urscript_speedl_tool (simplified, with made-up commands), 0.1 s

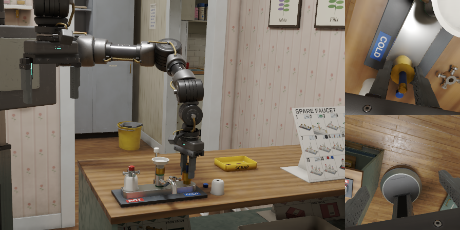R -264 153 970, 0 100 0, -65 0 -76, 110. L 70 478 1436, 0 100 0, -57 0 82, 32. Base. Camera 550, 1 19 98, 100 -4 0

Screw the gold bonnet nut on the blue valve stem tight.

right: speedl(in_tool([0.000, 0.000, 0.000, 0.00, 0.00, 0.00]), a=5)
right: rq_move(0)
left: speedl(in_tool([0.003, -0.010, 0.001, -0.01, -0.01, 1.92]), a=5)
left: rq_move(201)
set_base([0.000, 0.000, 0.00])
